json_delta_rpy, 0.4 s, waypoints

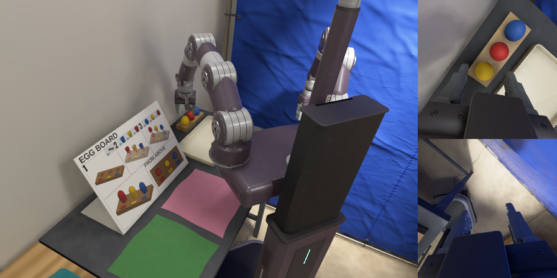R 408 -433 70, -1 1 -100, 1 -100 -1, 62. L 603 137 100, 32 -14 -94, -41 -91 0, 65. Base. Camera -586 575 864, 73 -35 -59, -40 -92 5

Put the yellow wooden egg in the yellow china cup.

{"left": {"position": {"x": 2.3, "y": 1.6, "z": -58.7}, "rotation": {"roll": 0.1, "pitch": 0.2, "yaw": 0.0}, "grip": 0.59}}
